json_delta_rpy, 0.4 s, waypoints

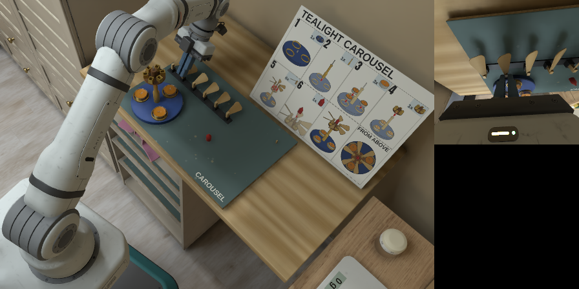R 632 79 56, -47 11 -88, -21 -98 -1, 5. Camera 3 -403 938, 46 25 -85, 56 -83 7

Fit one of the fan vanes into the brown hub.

{"arm": {"position": {"x": -19.5, "y": 0.2, "z": 72.0}, "rotation": {"roll": -0.2, "pitch": -1.0, "yaw": 21.0}, "grip": 0.00}}
